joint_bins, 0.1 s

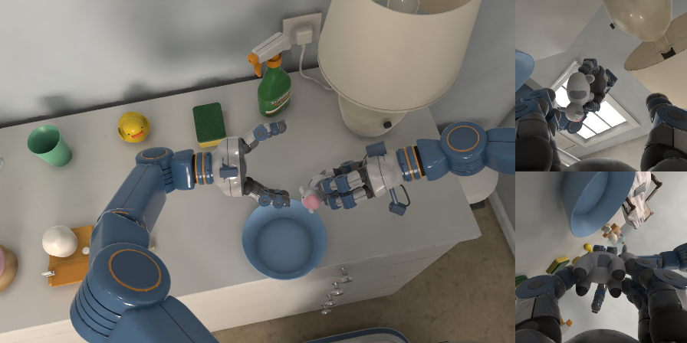R joints 44 71 54 109 -5 22 -138, 466 39 152, 8 93 -36, -64 33 69, 51, tips 0 -37 116, 16 36 117, -15 36 118. L joints 36 70 25 67 33 86 101, 521 134 162, -14 -99 -2, 76 -13 64, 110, tips 0 67 116, 15 -65 118, -15 -66 118. Torso joints 219. Camera 173 194 898, 42 -3 -91, -19 -98 -6

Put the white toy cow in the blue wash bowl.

113 116 118 131 127 123 138 80 128 128 128 128 128 128 128 128 128 129 127 127 122 128 135 131 249 128 128 128 128 128 128 128 128 128 128
